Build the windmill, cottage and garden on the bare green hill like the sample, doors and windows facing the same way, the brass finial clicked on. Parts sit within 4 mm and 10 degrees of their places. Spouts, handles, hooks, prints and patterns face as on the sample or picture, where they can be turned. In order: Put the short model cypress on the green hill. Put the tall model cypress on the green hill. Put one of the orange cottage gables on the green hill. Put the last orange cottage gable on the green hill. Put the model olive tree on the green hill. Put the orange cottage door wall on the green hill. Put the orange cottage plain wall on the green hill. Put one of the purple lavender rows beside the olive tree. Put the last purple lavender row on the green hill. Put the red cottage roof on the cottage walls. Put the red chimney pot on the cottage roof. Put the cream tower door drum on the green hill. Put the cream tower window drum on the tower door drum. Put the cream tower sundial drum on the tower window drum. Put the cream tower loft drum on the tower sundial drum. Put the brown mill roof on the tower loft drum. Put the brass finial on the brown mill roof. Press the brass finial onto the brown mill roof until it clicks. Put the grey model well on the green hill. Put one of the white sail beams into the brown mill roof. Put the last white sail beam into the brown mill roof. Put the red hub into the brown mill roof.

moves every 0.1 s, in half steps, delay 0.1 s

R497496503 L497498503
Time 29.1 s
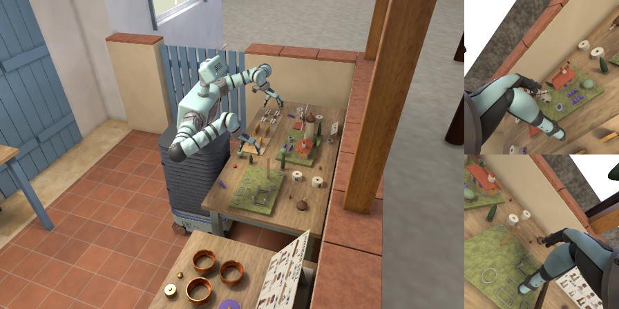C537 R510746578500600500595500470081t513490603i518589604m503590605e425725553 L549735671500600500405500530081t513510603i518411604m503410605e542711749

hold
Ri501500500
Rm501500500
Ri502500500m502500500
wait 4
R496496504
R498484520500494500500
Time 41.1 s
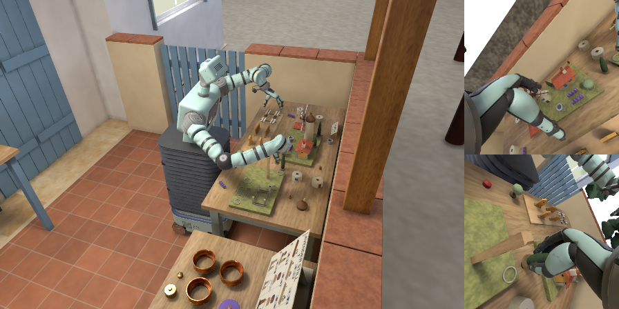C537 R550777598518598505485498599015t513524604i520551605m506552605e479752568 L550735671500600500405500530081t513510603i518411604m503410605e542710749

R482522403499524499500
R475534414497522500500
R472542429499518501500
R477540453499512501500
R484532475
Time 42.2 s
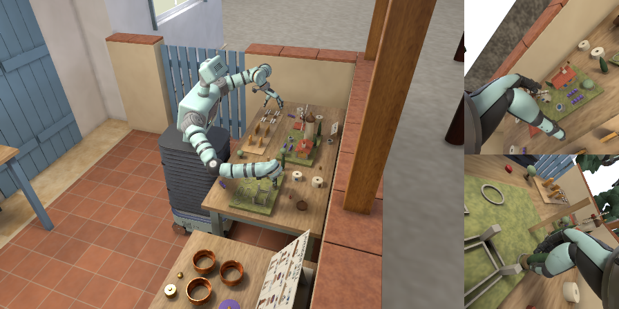C537 R543791568517599499509499600015t513524604i520551605m506552605e467756562 L549735671500600500405500530081t513510603i518411604m503410605e542710749

R497494503
hold
R497496503
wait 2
R499500504501500499500
R499502504
R497504503
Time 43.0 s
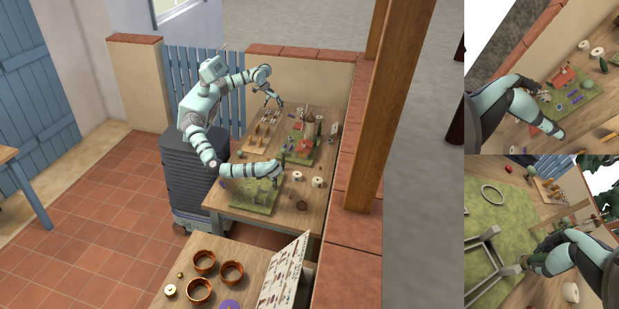C537 R543791569517599500509499600015t513524604i520551605m506552605e467757562 L549735671500600500405500530081t513510603i518411604m503410605e542710749

R497504503
R499502501
R499502501
R497504503
R497504503
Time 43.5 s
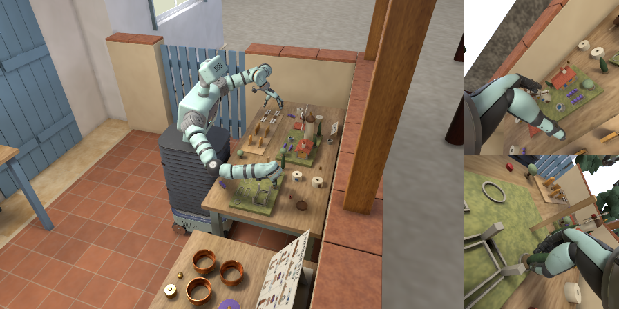C537 R543793569517598500509498600015t513524604i520551605m506552605e467758563 L549735671500600500405500530081t513510603i518411604m503410605e542710749

Rt502510497
hold
hold
Rt501505499i499497499m500498499
Rt499500500i500499500m500501500
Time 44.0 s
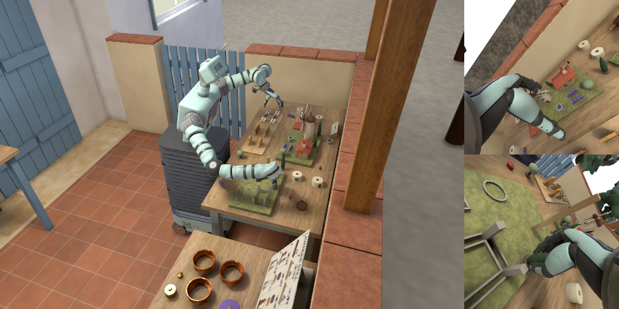C537 R543794569517598500509498600015t514524604i520551605m506552605e467758563 L549735671500600500405500530081t513510603i518411604m503410605e542710749

Rt499499500i500501500
Rt500499500i500502500m500502500
Rt500498500i500503500m500502500
Rt500497500i500503500m500503500
Rt500494500i500507500m500506500
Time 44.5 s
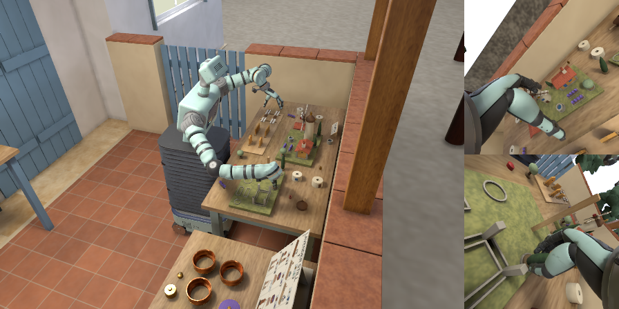C537 R543794569517598500509498600019t513522604i520553605m506554605e467758563 L549735671500600500405500530081t513510603i518411604m503410605e542710749

Rt500496500m500506500
Rt500498500
hold
R497488503t500497500i500504500m500504500
R495474503
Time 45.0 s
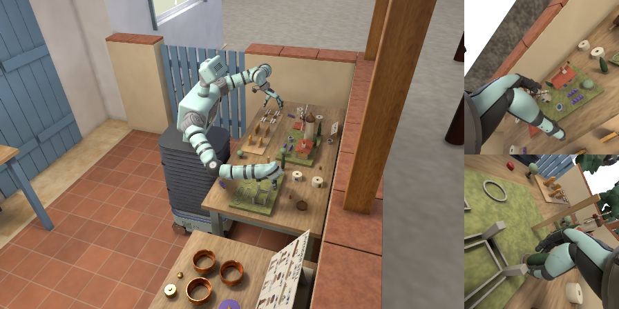C537 R543794569517598500509498600030t513518604i520560605m506560605e466758563 L549735671500600500405500530081t513510603i518411604m503410605e542710749

R492454503500502500500
R489434509500506500500
R494422524499514499500
R503420545500526500500
R514428566500532500500t500499500e503486497
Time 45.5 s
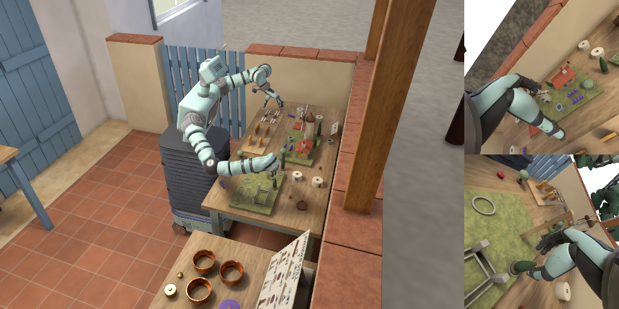C537 R542780571518598498515499599036t513515604i521564605m506564605e464752560 L549735671500600500405500530081t513510603i518411604m503410605e542710749

R523444582500534500500
R529462590500536500500i499501500m500501500
R531476595500536500500
R531490597501536499500t500499500
R531504597501536499500
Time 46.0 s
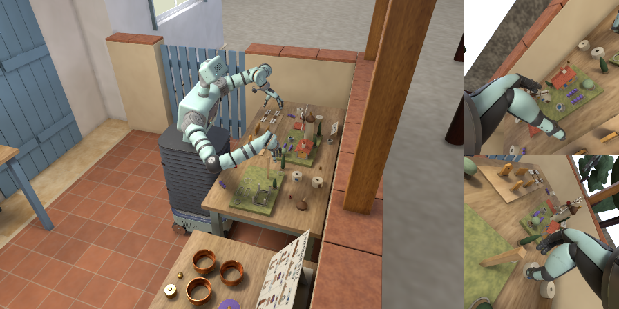C537 R549768593515598491547500588038t513514604i520564605m506564605e467749560 L550735671500600500405500530081t513510603i518411604m503410605e542711749

R532522590501534499500
R531542576500532500500
R524550554500526500500
R514546529500514500500
R506532511501506499500
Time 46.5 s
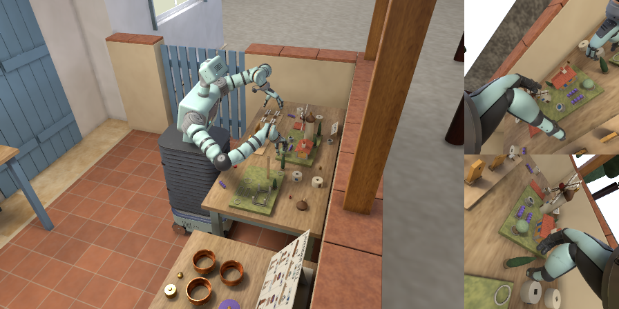C537 R558776614512598487572501570039t513514604i520565605m506565605e477753567 L550735671500600500405500530081t513510603i518411604m503410605e542711749

R500514503
hold
hold
hold
hold
hold
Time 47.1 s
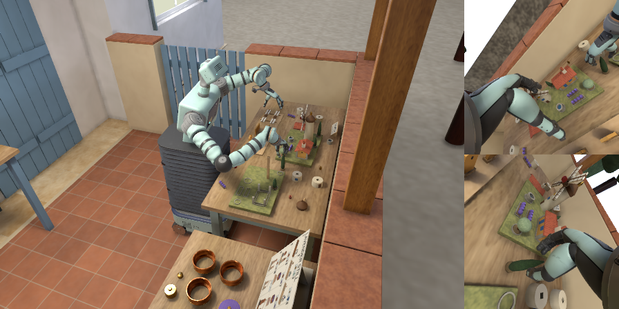C537 R559780615512599488573500568039t513514604i520565605m506565605e477756568 L550735671500600500405500530081t513510603i518411604m503410605e542711749

R499498499
Re503508505
hold
hold
hold
R501516499t500501500i500499500m500499500
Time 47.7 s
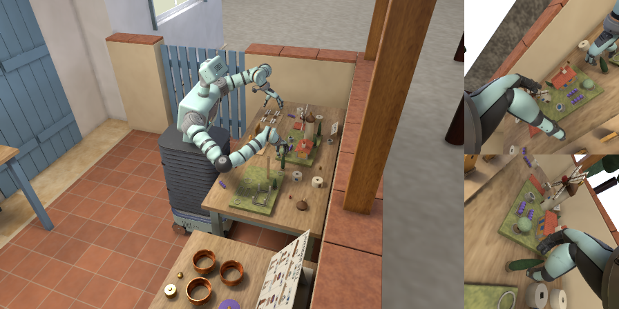C537 R559780615512599488573500568039t513514604i520565605m506565605e477756568 L550735671500600500405500530081t513510603i518411604m503410605e542711749

R503534497t500503500i500497500m500497500
R503534497t500504500i500498500m500498500
R503526497t500502500i500498500m500498500
R500520497t500501500
R499516499t500505499i500497499m500497499
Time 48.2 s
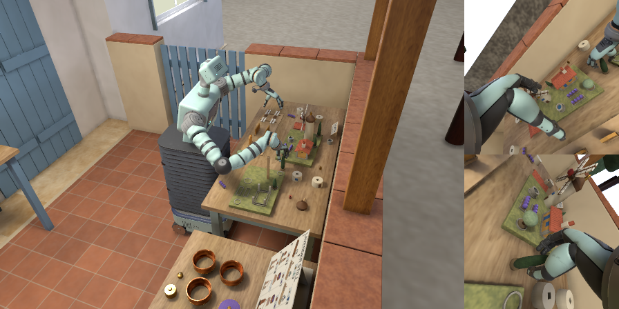C537 R560788614512599488573500568033t513517604i520562605m506563605e476761569 L550735671500600500405500530081t513510603i518411604m503410605e542711749

R500508500t500501500i500499500m499500500
Rt500504500i500498500m500498500
Rt500500501
Rt500502500
Ri501498500m500499500
Rt500505500i501495500m500496500
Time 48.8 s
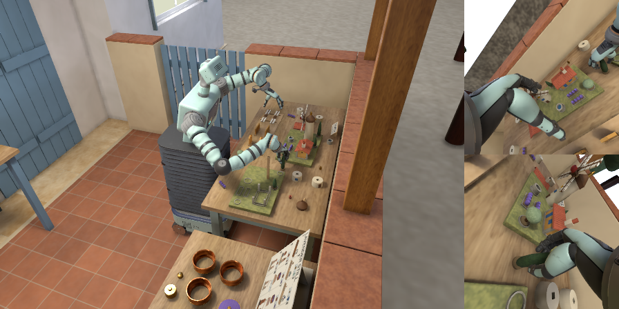C537 R560791614512599488573500568027t513520605i519559605m506560605e475762570 L550735671500600500405500530081t513510603i518411604m503410605e542711749

hold
Rt500504500i500495500m500496500
Rt500504500i500495500m500496500
Rt500504500i500495500m500496500
Rt500504500i500495500m500496500
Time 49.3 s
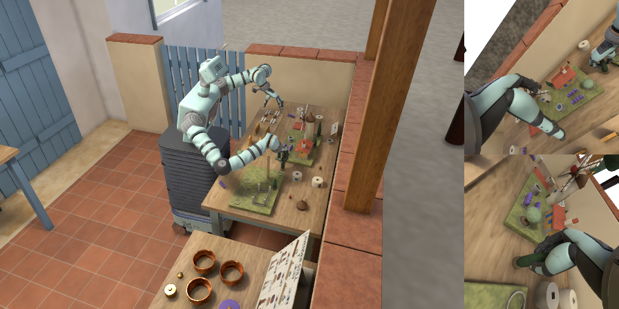C537 R560791614512599488573500568016t513525605i520553605m506554605e475762570 L550735671500600500405500530081t513510603i518411604m503410605e542711749

Rt500500499i499500500m500496500
Rm500496500
Rm500495500
Rm500498500
Rt500505499i500497499m500500499
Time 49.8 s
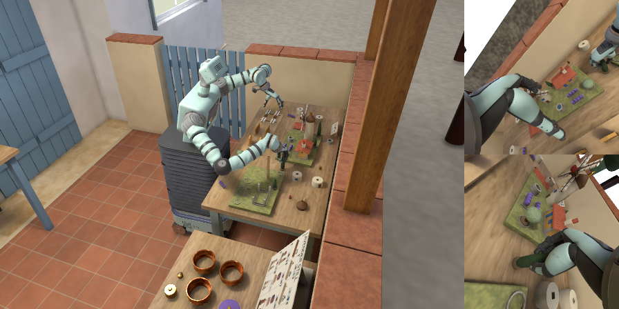C537 R560791614512599488573500568014t513525604i520552606m506549605e475762570 L550735671500600500405500530081t513510603i518411604m503410605e542711749

Rt500509498i500495498m500499498
Rt500506499i500497499m500500499
R499486501i500497499m500498499
R499472501t501506499i499496499
R496462502m499497499
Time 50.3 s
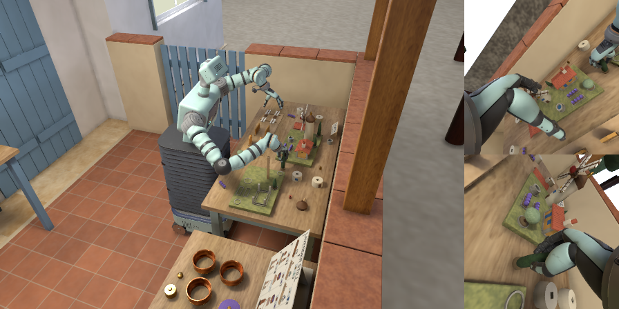C537 R560789614512598487573500568012t512526604i520551605m506550605e476762570 L550735671500600500405500530081t513510603i518411604m503410605e542711749

R496462502t501507498
R499474501
Ri499495499m500497499
Rt501507498
hold
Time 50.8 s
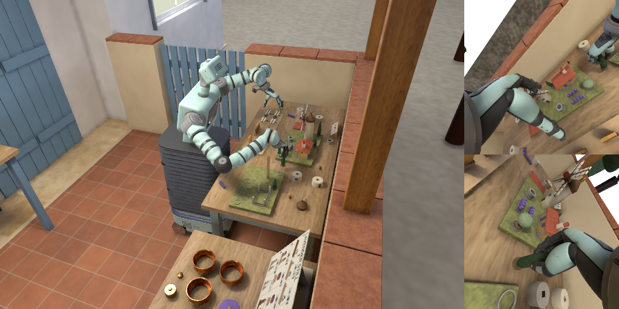C537 R560783614512599488573500568011t512527604i520551605m505549605e477758569 L550735671500600500405500530081t513510603i518411604m503410605e542711749

R497494500t501508498
R496482499500494500500
R495468493500486500500i499494498
R492466479500478503500
R487472467500472503500t502509498m500496499
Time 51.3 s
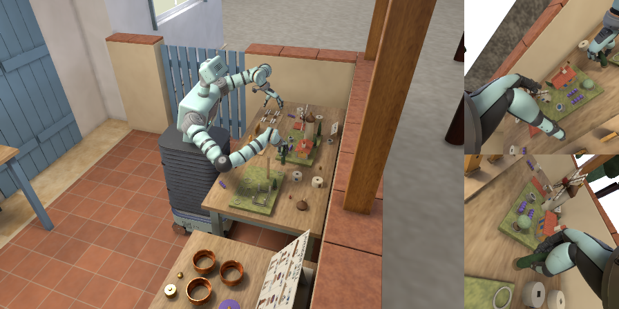C537 R560779612512599489568500573011t512527604i520551605m505549605e477756568 L550735671500600500405500530081t513510603i518411604m503410605e542711749

R485482457501468501500
R483492453503468503500
R483504456503468503500t501510497
R485514463500472503500
R489522477499478501500
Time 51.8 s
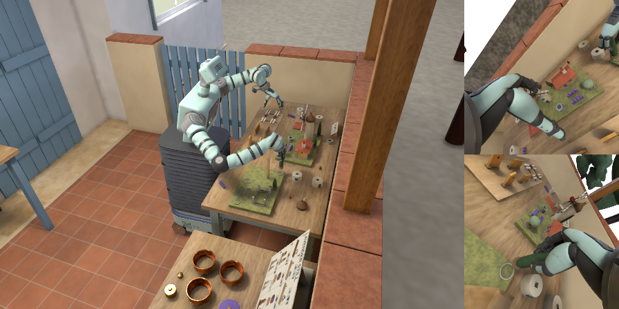C537 R555778600513599495543499590011t513527604i520551605m505549605e474753566 L549735671500600500405500530081t513510603i518411604m503410605e542711749

R494522489499486501500i499494498
R497512497
hold
R497498503500500500500
hold
hold
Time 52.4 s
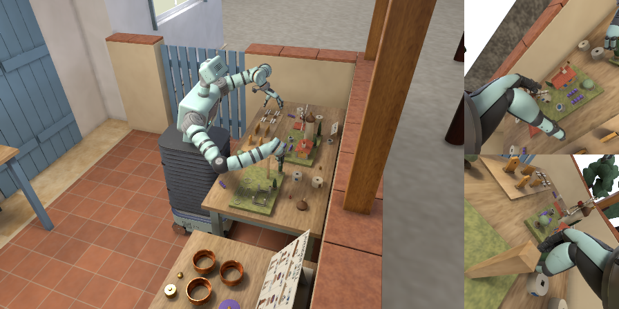C537 R554782598512599496535500594011t513527604i520551605m505549605e474755566 L549735671500600500405500530081t513510603i518411604m503410605e542710749

R497500500500500497500
R497504500501500496500
R497504503
R497504503501500499500
R499506501
R499506501
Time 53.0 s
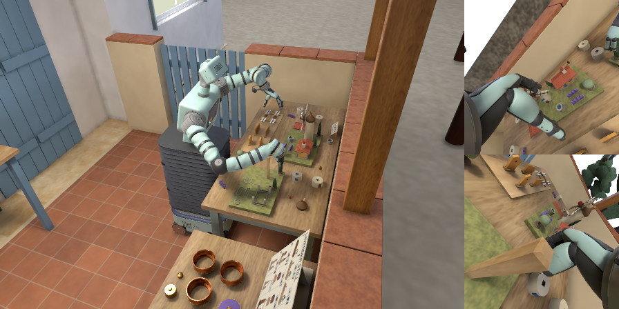C537 R554784598515599496535498594011t513527604i520551605m505549605e473757566 L550735671500600500405500530081t513510603i518411604m503410605e542711749

hold
hold
hold
R499498501t501505499i499497499m500498499
Rt499500500i500499500m500499500
Rt500499500i500501500m500501500
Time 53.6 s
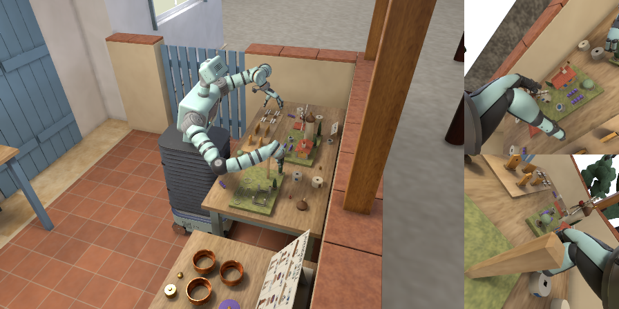C537 R554785598515599497535498594011t513527604i520551605m505549605e472758566 L549735671500600500405500530081t513510603i518411604m503410605e542711749

Rt500499500i500502500m500502500
Rt500498500i500503500m500503500
Rt500497500i500503500m500503500
Rt500493500i500507500m500509500
Rt500495500
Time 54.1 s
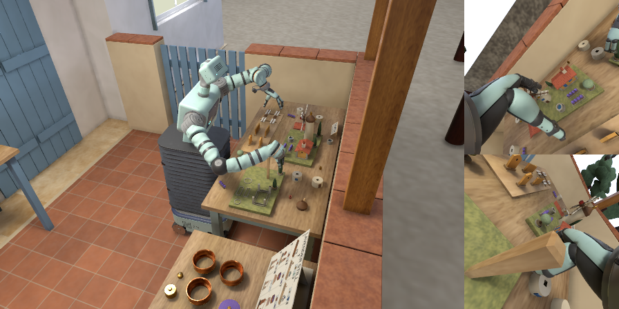C537 R555785598515599497535498594018t512523605i520555606m505552605e472758566 L550735671500600500405500530081t513510603i518411604m503410605e542711749

Ri500504500
hold
hold
hold
R496488502t500497500i500503500m500503500 L499486507
R495472503 L499464516
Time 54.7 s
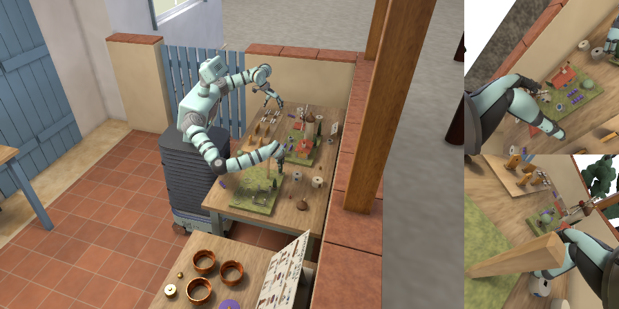C537 R554785598515599497535498594028t512519605i520560606m505560605e472758566 L550734671500600500405500530081t513510603i518411604m503410605e542711749

R485456508500498500500 L505458539
R473440516501494499500 L511468574
R458440529500482497500 L516486597e481522588
R439454547501466496500 L517502604e477536589
R429470562502456494500e488504495 L519512602e468538590
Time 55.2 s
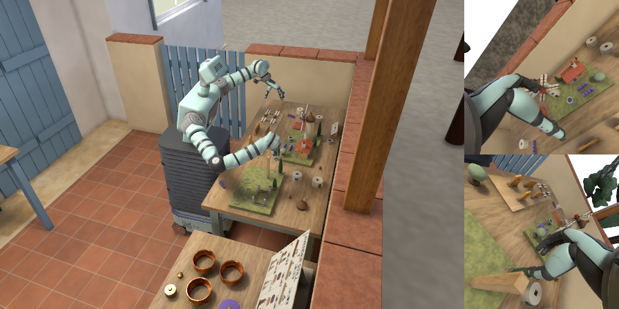C537 R547772603517599498525498597034t512516605i520563606m505562605e470752563 L553728689500600500405500530081t513510603i518411604m503410605e538709763

R425482567502452494500e496512499 L519516599e461536589
R428488569504450496500t501500500i500499500m500499500 L515514583e462530570
R431492572504448496500 L511510560500498500500
R434496578502448494500t500501500 L505504537
R437498580502450494500 L501500514
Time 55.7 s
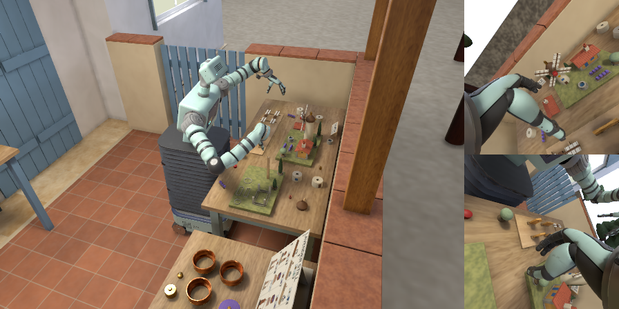C537 R528769622522597509479496598033t513516605i520562606m505562605e468754562 L558732711500600499404500529081t513510603i518411604m503410605e528717785

R441500581504450496500t500501500
R444502584504450496500
R451504588502450494500i500499500
R457506590502450494500
R466510593504450496500t500501500m500499500
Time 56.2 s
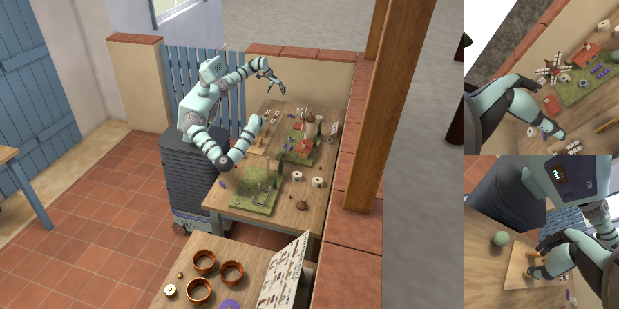C537 R514770646520596521436497577032t513517605i520561606m505562605e478757569 L558732711500600500404500529081t513510603i518411604m503410605e527718787

R479514593504450496500e564522581
R494522591502452494500 L497496500
R510532582502456494500
R519536563502468494500
R518534540503486497500
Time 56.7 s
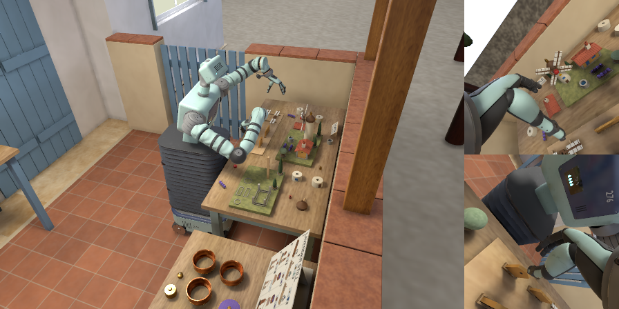C537 R512777671513594530409499541030t513518605i520561606m505561605e495762591 L558732712500600500404500529081t513510603i518411604m503410605e527717787

R511524518501496499500
R503510503
R499500499
hold
hold
hold
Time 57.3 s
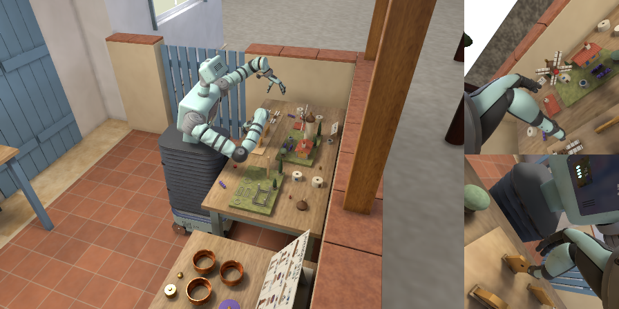C537 R515781675512594531407500538030t513518605i520561606m505561605e497765598 L558732712500600500404500529081t513510603i518411604m503410605e527717787

hold
R498498496 L494494498
hold
hold
hold
R500514506t500501500i500499500m500499500
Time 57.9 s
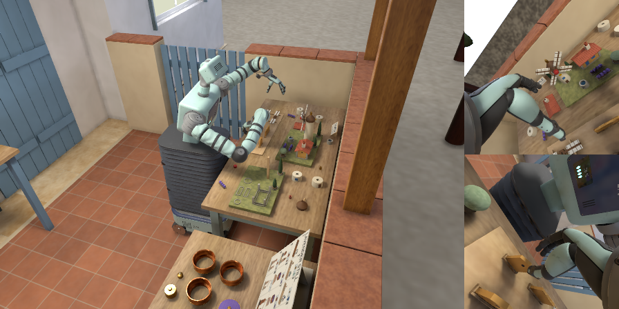C537 R515782675513594531407500538030t513518605i520561606m505561605e497765597 L558732712500600500404500529081t513510603i518411604m503410605e527717787

R502532513t500503500i500497500m500497500
R502532513m500499500
R500526508t500508498i500495499m500497499
R500520506t500504500i500497500m500496500
R500516503t500504499i500497499m500498499e492518512
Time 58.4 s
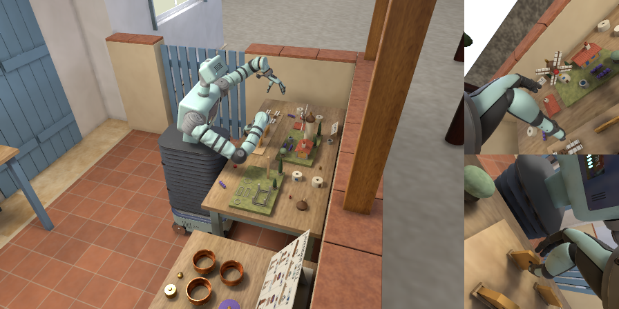C537 R516789677512594531407500538022t513523604i520557605m505558605e496769600 L558732712500600500404500529081t513510603i518411604m503410605e527717787

R499508501t500499501i500499501m500499501e495514509
Rt500501500i500499500m500499500
Rt500506498i500496499m500497499
Rt500502500i500497500m500496500
Rt500503500i500496500m500496500
